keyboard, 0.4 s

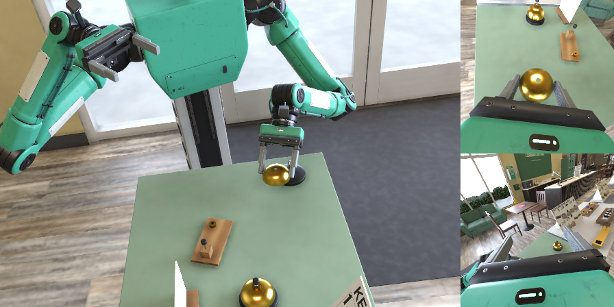R -257 424 856, 78 17 -60, -61 2 -79, 110. L 24 802 892, -24 65 -72, -95 0 32, 72. Camera 878, -8 63 77, 99 12 0

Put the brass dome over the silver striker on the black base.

L> d37 r12 w62 q2 x9
